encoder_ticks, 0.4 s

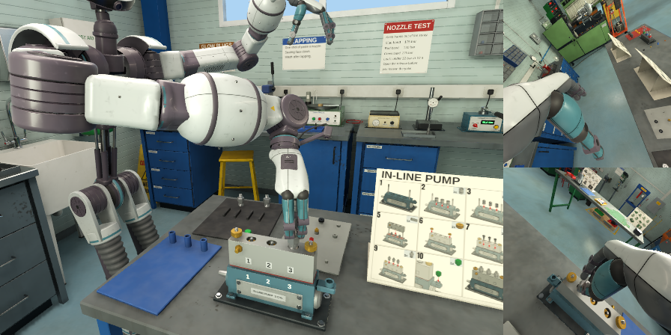R joints 94 38 -97 93 57 -103 130, 739 -249 208, 1 1 -100, 25 -97 -1, 9, tips 22 44 153, 34 72 154, 9 74 155. L joints 106 61 -58 106 71 -105 52, 635 372 631, -1 0 -100, -96 -27 1, 119, tips 21 14 152, 30 -130 154, 6 -130 154. Torso joints 558. Base. Camera 873 -817 540, -36 88 -32, 93 37 -3
3118,2484,944,3101,2697,872,3526,9,22,44,153,34,72,154,9,74,155,3250,2743,1383,3256,2853,853,2634,119,21,14,152,30,-130,154,6,-130,154,558,0,0,2048

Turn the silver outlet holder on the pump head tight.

3134,2489,925,3112,2702,880,3515,12,23,46,152,33,72,155,10,84,159,3252,2743,1384,3260,2855,851,2637,119,21,14,152,30,-130,154,6,-130,154,558,0,0,2048
